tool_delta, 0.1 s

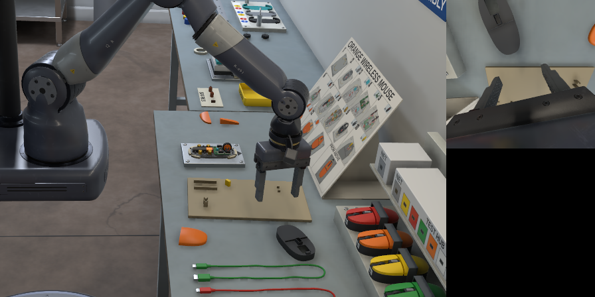R 183 814 1361, -1 100 0, -94 -1 -35, 75. Base. Camera 1697, 4 46 88, 100 -8 0

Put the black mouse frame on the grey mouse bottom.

R553492506500500496500 B500500500
